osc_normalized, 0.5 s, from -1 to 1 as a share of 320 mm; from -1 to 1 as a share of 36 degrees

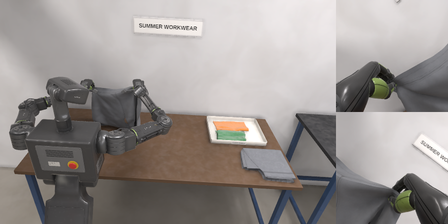R 710 -218 369, 63 14 -76, 74 17 65, 0, tips 15 46 120, 16 61 125, 3 58 124, -13 54 121, -28 56 109. L 723 95 343, 64 -3 -77, -77 2 -64, 0, tips 20 -50 120, 22 -60 127, 4 -50 123, -12 -50 121, -27 -52 110. Base. Camera -867 -458 1154, 85 0 -52, 3 -100 5

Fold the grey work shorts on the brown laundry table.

[-0.046, 0.047, -0.088, -0.011, 0.052, -0.075, 1.00, 0.000, 0.000, 0.000, 0.000, 0.000, 0.000, 0.000, 0.000, 0.000, 0.000, 0.000, 0.000, 0.000, 0.000, 0.000, -0.047, 0.047, -0.075, 0.010, 0.057, -0.002, 1.00, 0.000, 0.000, 0.000, 0.000, 0.000, 0.000, 0.000, 0.000, 0.000, 0.000, 0.000, 0.000, 0.000, 0.000, 0.000, 0.000, 0.000, 0.000]
